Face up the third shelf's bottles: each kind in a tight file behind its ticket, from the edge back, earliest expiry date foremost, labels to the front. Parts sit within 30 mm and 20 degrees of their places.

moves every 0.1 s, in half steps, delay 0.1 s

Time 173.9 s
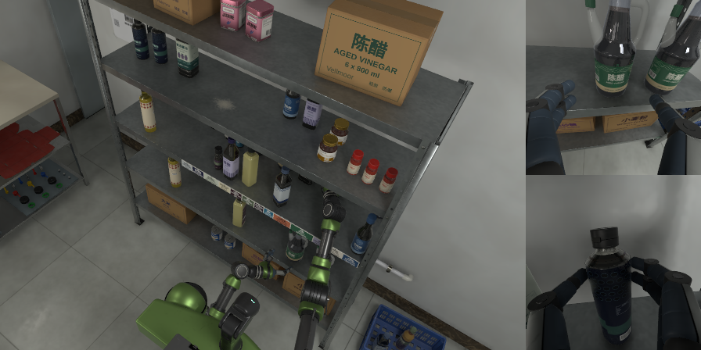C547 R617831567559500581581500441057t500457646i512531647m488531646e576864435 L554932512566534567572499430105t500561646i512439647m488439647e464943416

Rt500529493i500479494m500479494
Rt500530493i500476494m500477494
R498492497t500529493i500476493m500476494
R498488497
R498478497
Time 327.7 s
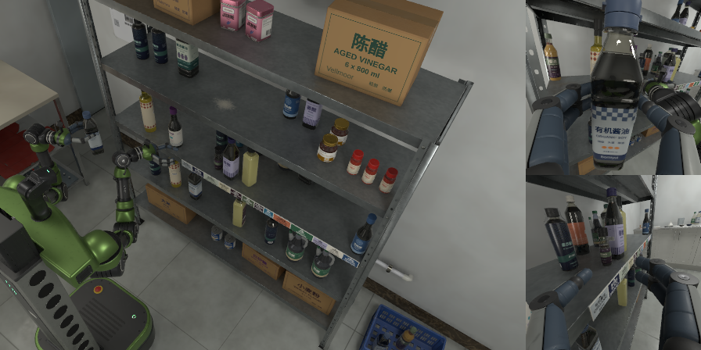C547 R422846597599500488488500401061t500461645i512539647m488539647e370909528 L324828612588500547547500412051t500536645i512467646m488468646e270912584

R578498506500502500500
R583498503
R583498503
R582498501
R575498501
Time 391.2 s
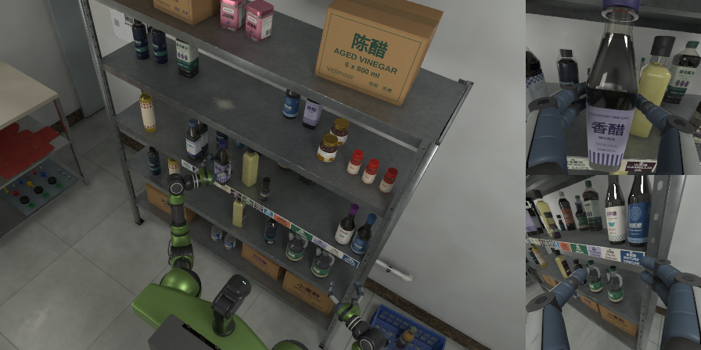C547 R606860445503509600600500497075t500453646i512545647m488545646e588932375 L477828571556500583583500444054t500534645i512463646m488462646e439903496

L509494425
L546494424
L578494423500500500500
L600494423
L611494421
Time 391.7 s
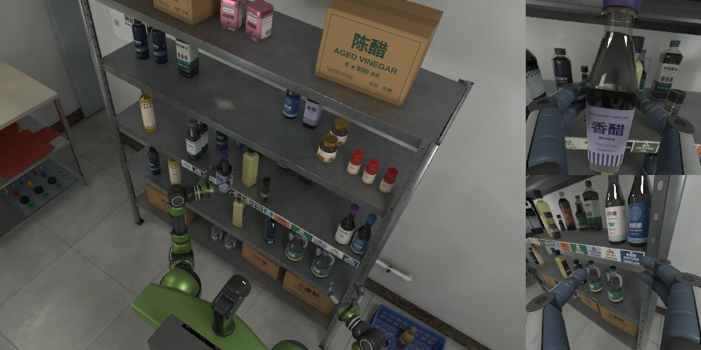C547 R606860445503509600600500497075t500453646i512545647m488545646e588932375 L484828556556500583583500444054t500534645i512463646m488462646e440908492

L612494422
L612494422
L611494421
L611494421
L611496421501500502500
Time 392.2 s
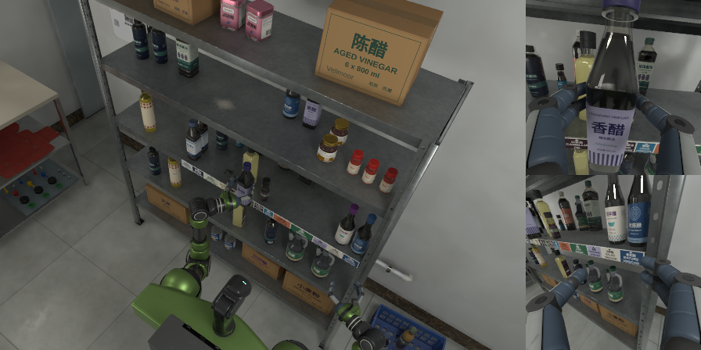C547 R607860445503509600600500497075t500453646i512545647m488545646e588932375 L508827540556500583583500444054t500534645i512463646m488462646e458912490

L611496421
L611496421
L609496422502500499500
L609494422
L610494423
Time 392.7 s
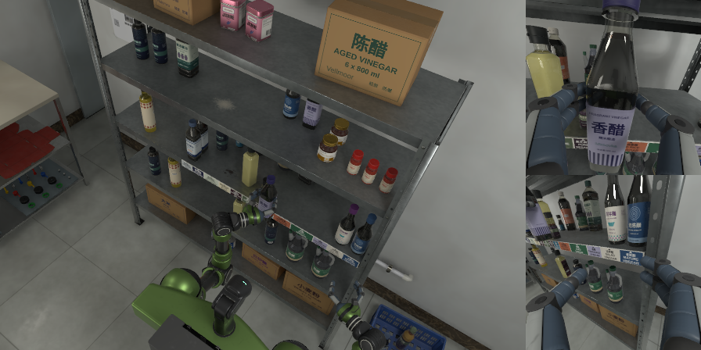C547 R607860445503509600600500497075t500453646i512545647m488545646e588932375 L534828522555500583583501445054t500534645i512463646m488462646e485913481

L609494422500500500500
L609496422
L609496422
L609496422
L609496422
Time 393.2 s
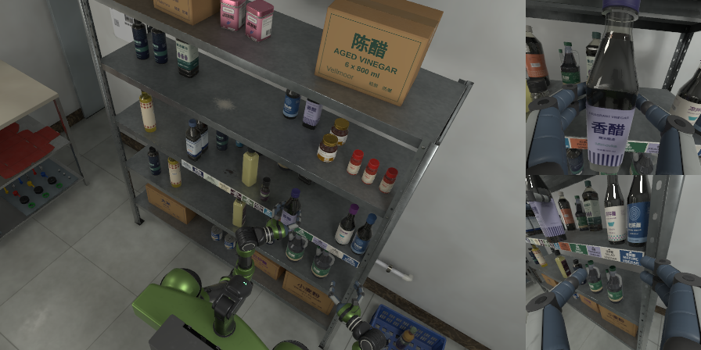C547 R607860445503509600600500497075t500453646i512545647m488545646e588932375 L555827508555500583583501445054t500534645i512463646m488462646e503913468

L607494423502498499500
L604496425
L596494431
L575496446
L551496462
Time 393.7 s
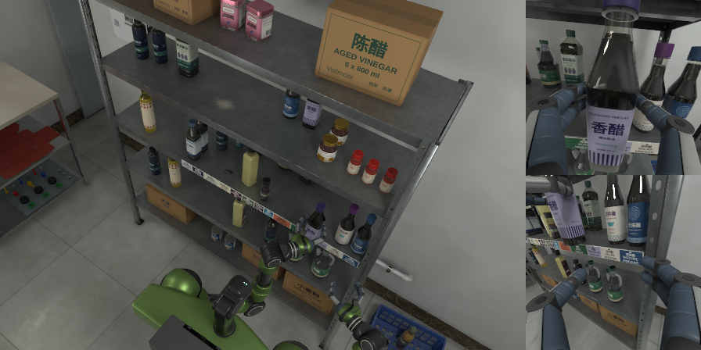C547 R607860445503509600600500497075t500453646i512545647m488545646e588932375 L578827492554500584584501446054t500534645i512463646m488462646e517912449

L526496478
hold
hold
hold
hold
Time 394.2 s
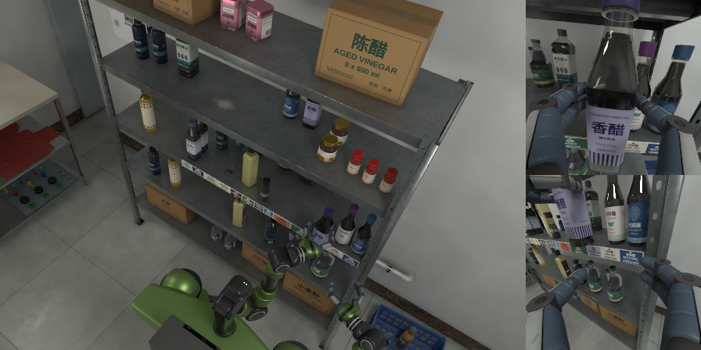C547 R607860445503509600600500497075t500453646i512545647m488545646e588932375 L584827489554500584584501446054t500534645i512463646m488463646e520911444

hold
L494496502
L492496503
hold
hold
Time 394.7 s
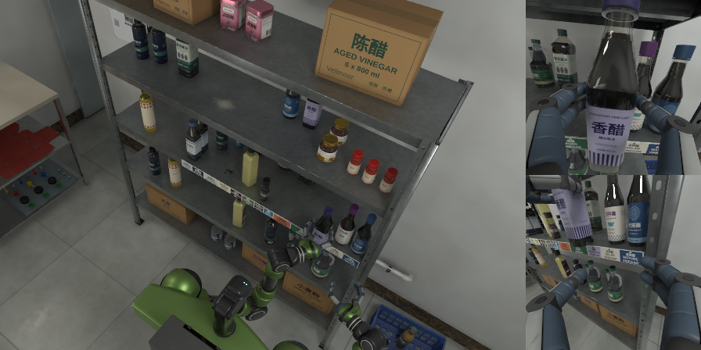C547 R607860445503509600600500497075t500453646i512545647m488545646e588932375 L583828489554500584584501446054t500534645i512463646m488463646e519911444

hold
hold
L501496504
L504496514
L513496527
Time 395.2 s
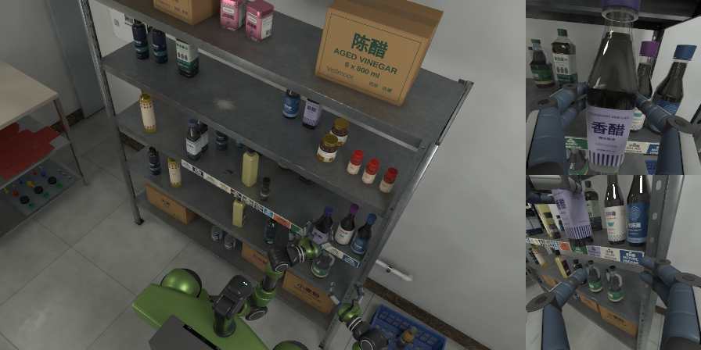C547 R607860445503509600600500497075t500453646i512545647m488545646e588932375 L584828489554500584584501446054t500534645i512463646m488463646e519911445

L521496536
L525496541
L526496543
L525500541
L520506537499500498500
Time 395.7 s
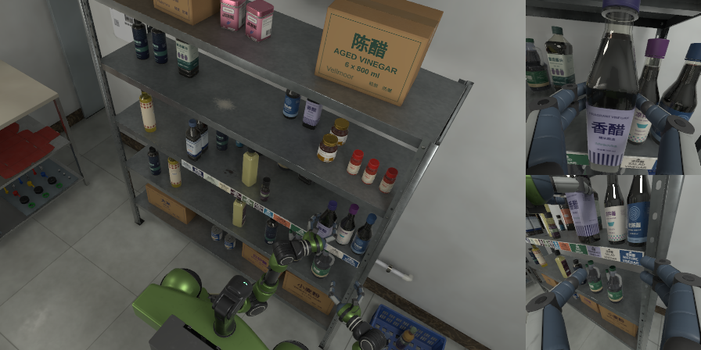C547 R607860445503509600600500497075t500453646i512545647m488545646e588932375 L589828499554500584584501446054t500534645i512463646m488463646e519909449

L516514528
L510518520
L505518511
L502514506
hold
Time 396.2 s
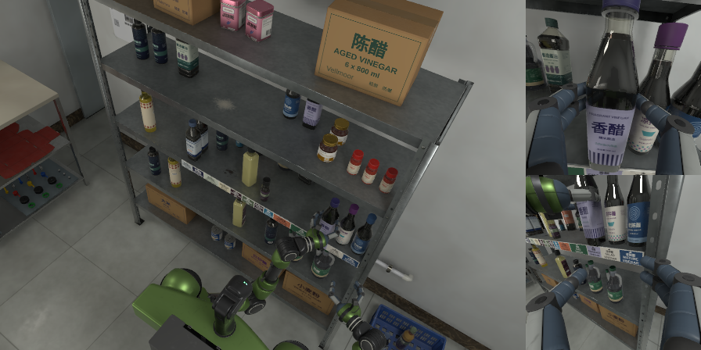C547 R607860445503509600600500497075t500453646i512545647m488545646e588932375 L592832503554500584584500446054t500534645i512463646m488463646e517910451

L497500499
hold
L496500498t500471491i500527494m500527494
Lt500490498i500510499m500510499
L497500499t500501500i500499500m500499500
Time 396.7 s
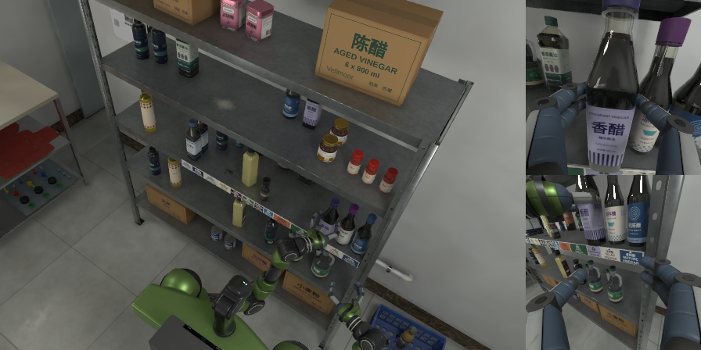C547 R607860445503509600600500497075t500453646i512545647m488545646e588932375 L592833503554500584584500446055t500534645i512462646m488462646e516912451

L497500499t500502500i500498500m500498500
Lt500503500i500497500m500497500
Lt500503500i500496500m500496500
Lt500508500i500494500m500494500
Li500497500m500496500
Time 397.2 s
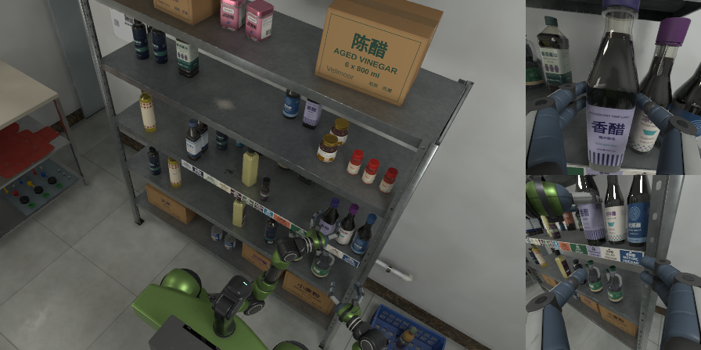C547 R607860445503509600600500497075t500453646i512545647m488545646e588932375 L592833503554500584584500446063t500538645i512458647m488458646e516912451

Lt500505501i500499500m500499500
hold
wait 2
L492498491
L485498481
L474498464
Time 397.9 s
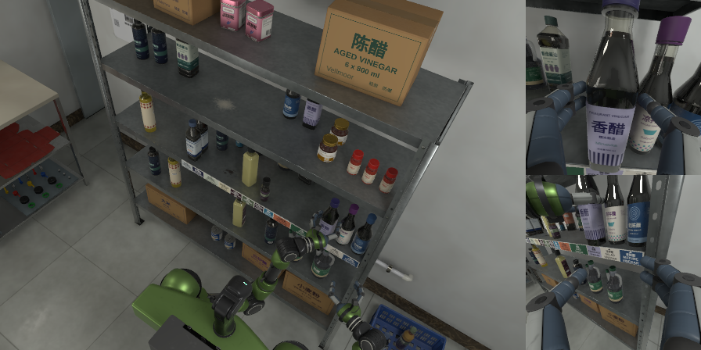C547 R607860445503509600600500497075t500453646i512545647m488545646e588932375 L592833503554500584584500446071t500544646i512456647m488456646e516912451

L467500452
L467504452
L472508461t500496500i500504500m500504500
L482516476t500488500i500512500m500512500
L490522488i500512500m500512500
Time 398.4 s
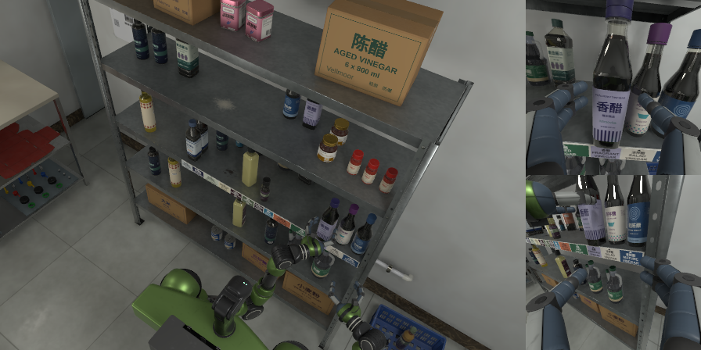C547 R607860445503509600600500497075t500453646i512545647m488545646e588932375 L587834495554500584584500446070t500544646i512457647m488457646e515915446

L495526496500498500500t500488500i500512500m500512500
L497526499t500488500i500512500m500512500
L496526501t500487500i500512500m500512500
L496526501t500492500i500512500m500512500
L496526501t500490497i500508498m500508498
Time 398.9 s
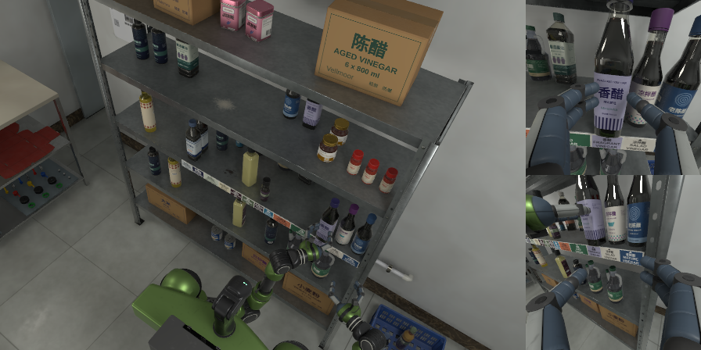C547 R607860445503509600600500497075t500453646i512545647m488545646e588932375 L586839493554500584584500446034t500525646i512474647m488474647e512919444

L497526499t500497500i500503500m500503500
L496526498500498500500t500491497i500506498m500506498
L496526498t500482492i500514495m500514495
L497526499t500496499i500503499m500503499
L496526501t500507503i500496502m500496502
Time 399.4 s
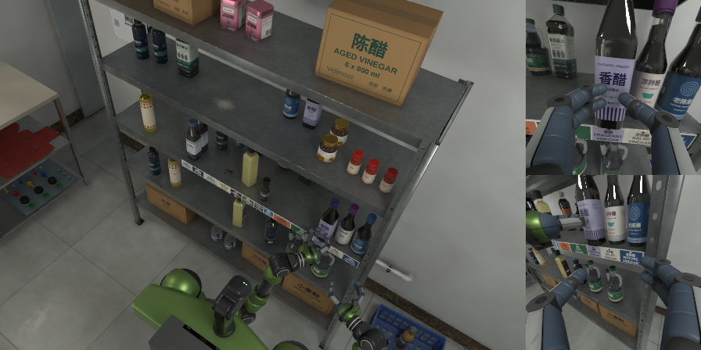C547 R607860445503509600600500497075t500453646i512545647m488545646e588932375 L586845493553500585585500447010t500512643i512486645m488486645e507923442

L496526501
L496526501i500495502
L497526499
L497526499500498500500
L497526499
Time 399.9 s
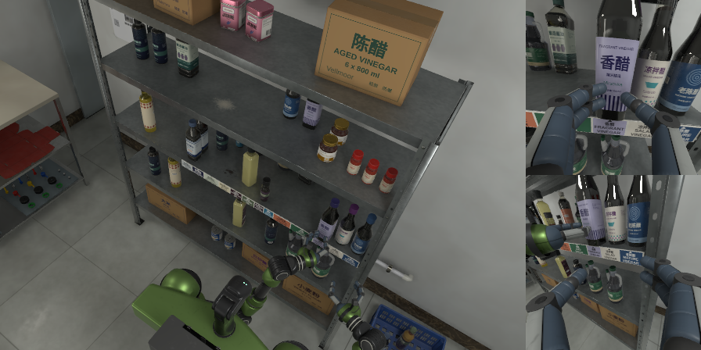C547 R607860445503509600600500497075t500453646i512545647m488545646e588932375 L586851493553500585585500447020t500519645i512482646m488482646e503927440

L497526499
L499524503
L503518508
L507512514
L511506521
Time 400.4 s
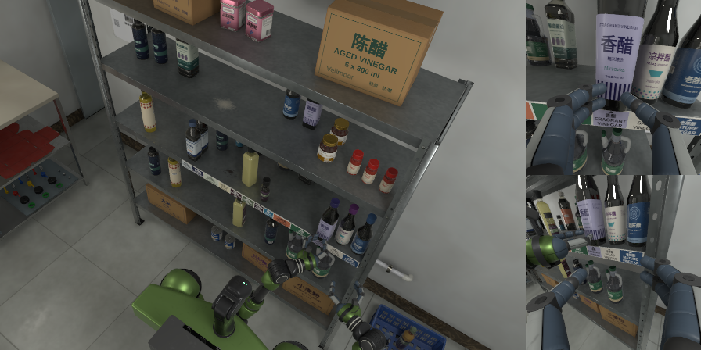C547 R607860445503509600600500497075t500453646i512545647m488545646e588932375 L586856494552500585585500448020t500519646i512482646m488482646e499929438

L515502526
L516500528
L516500528
L516498528
L513498523
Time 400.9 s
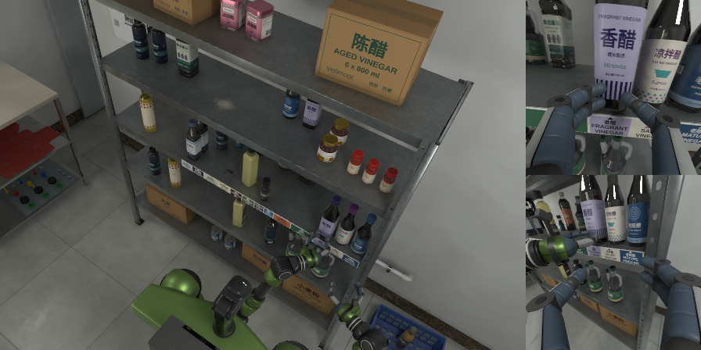C547 R607860445503509600600500497075t500453646i512545647m488545646e588932375 L589857499552500585585500448020t500519646i512482646m488482646e500928440

L508498516
hold
hold
hold
hold
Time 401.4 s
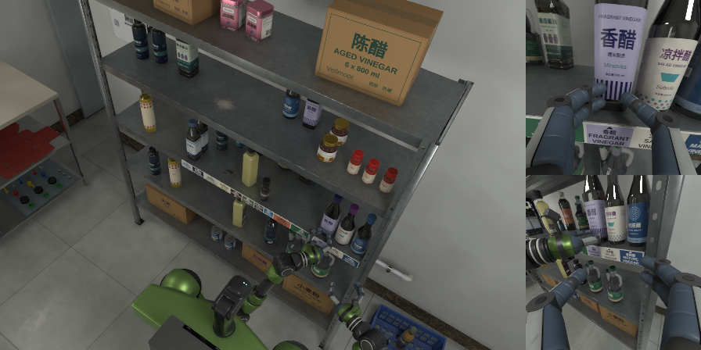C547 R607860445503509600600500497075t500453646i512545647m488545646e588932375 L591857502552500585585500448020t500519646i512482646m488482646e501927442

L492496491
L485494481
L470482472500496500500
L453470468498492501500
L429456486497484502500
